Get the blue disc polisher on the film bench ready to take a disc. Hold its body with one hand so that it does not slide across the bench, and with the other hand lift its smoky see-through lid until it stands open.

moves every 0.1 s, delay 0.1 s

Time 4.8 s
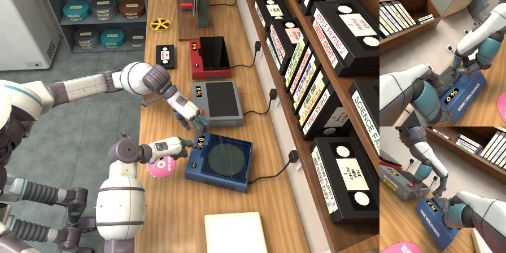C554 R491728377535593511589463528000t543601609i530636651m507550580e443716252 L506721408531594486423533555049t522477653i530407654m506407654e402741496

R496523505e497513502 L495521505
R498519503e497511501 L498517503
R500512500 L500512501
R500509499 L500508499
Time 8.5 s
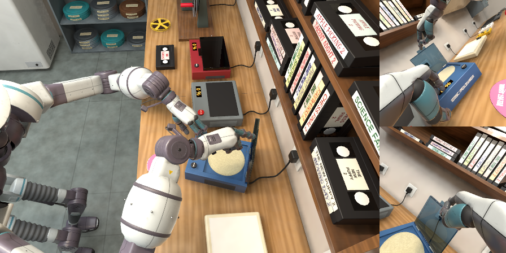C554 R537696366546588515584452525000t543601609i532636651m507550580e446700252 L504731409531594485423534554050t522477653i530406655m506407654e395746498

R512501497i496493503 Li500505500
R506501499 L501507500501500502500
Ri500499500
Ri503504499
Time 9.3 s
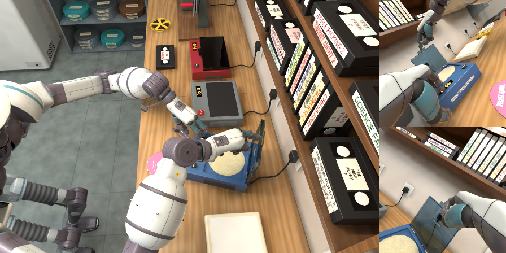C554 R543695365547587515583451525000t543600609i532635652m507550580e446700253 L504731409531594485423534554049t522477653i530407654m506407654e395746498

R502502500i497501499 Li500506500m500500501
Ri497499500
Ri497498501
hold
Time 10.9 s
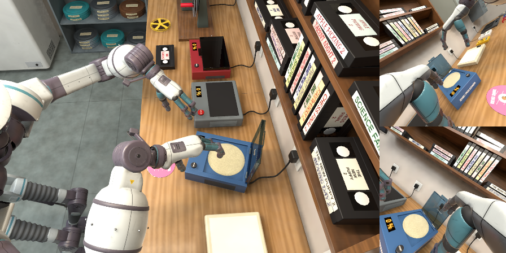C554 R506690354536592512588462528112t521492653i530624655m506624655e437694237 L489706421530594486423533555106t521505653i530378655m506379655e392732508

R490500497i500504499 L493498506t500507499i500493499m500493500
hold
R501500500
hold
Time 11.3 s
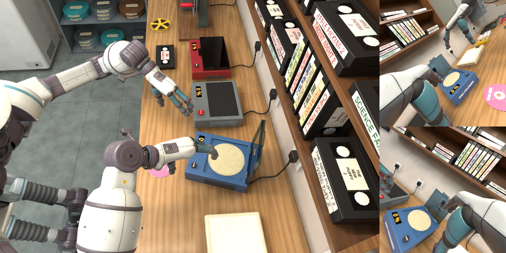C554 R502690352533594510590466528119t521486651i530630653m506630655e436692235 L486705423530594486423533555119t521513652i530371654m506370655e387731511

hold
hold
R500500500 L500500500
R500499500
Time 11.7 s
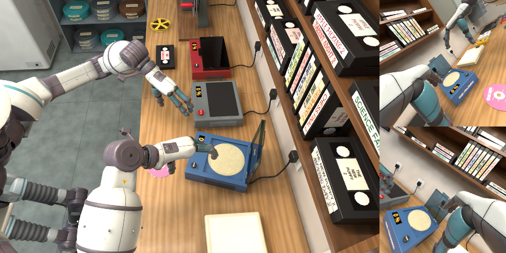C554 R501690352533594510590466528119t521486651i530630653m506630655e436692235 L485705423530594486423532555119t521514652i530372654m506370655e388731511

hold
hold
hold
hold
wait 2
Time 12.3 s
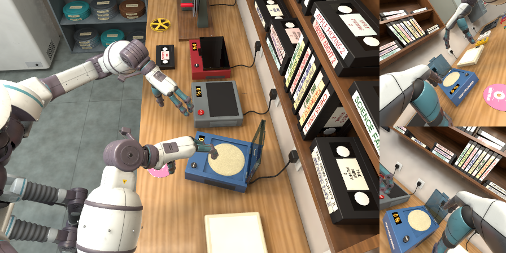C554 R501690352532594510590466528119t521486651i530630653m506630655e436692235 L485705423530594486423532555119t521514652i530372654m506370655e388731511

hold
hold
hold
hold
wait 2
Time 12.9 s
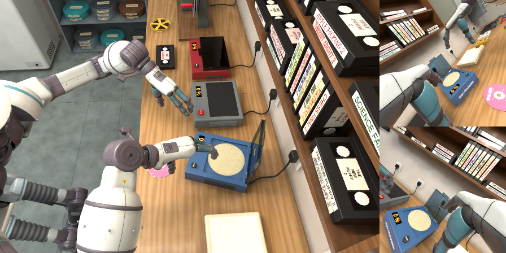C554 R501690352532594510590466528119t521486651i530630653m506630655e436692235 L485705423530594486423532555119t521514652i530372654m506370655e388731511

hold
hold
hold
hold
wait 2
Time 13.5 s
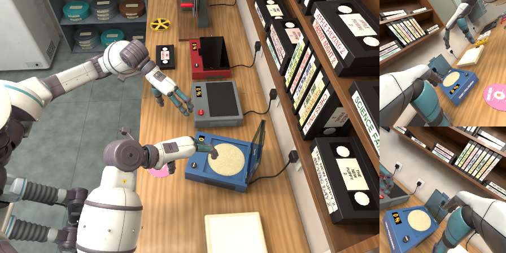C554 R501690352532594510590466528119t521486651i530630653m506630655e436692235 L485705423530594486423532555119t521514652i530372654m506370655e388731511

hold
hold
hold
hold
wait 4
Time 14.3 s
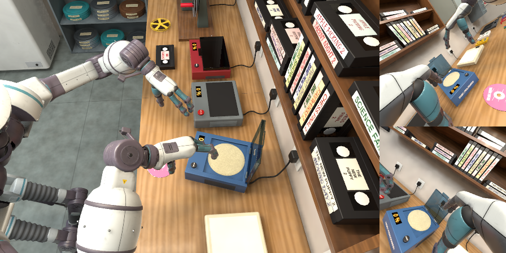C554 R501690352532594510590466528119t521486651i530630653m506630655e436692235 L485705423530594486423532555119t521514652i530372654m506370655e388731511

hold
hold
hold
hold
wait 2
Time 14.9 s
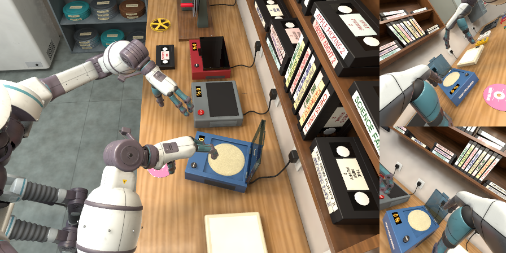C554 R501690352532594510590466528119t521486651i530630653m506630655e436692235 L485705423530594486423532555119t521514652i530372654m506370655e388731511

hold
hold
hold
hold
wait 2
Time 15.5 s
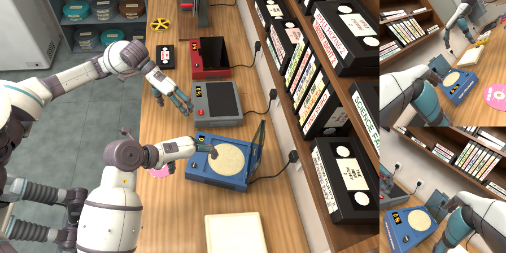C554 R501690352532594510590466528119t521486651i530630653m506630655e436692235 L485705423530594486423532555119t521514652i530372654m506370655e388731511

hold
hold
hold
hold
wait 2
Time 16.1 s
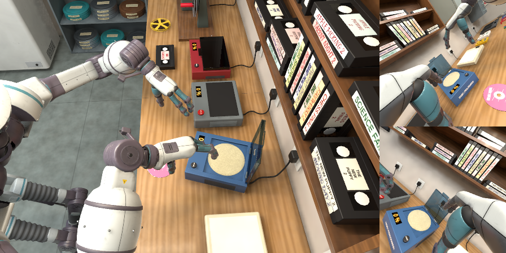C554 R501690352532594510590466528119t521486651i530630653m506630655e436692235 L485705423530594486423532555119t521514652i530372654m506370655e388731511

hold
hold
hold
hold
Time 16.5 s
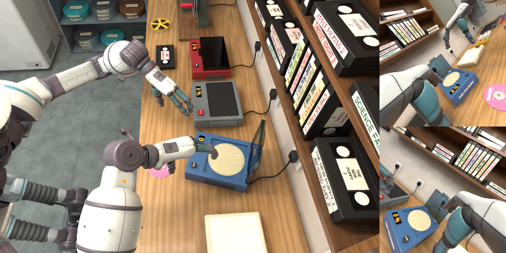C554 R501690352532594510590466528119t521486651i530630653m506630655e436692235 L485705423530594486423532555119t521514652i530372654m506370655e388731511

done
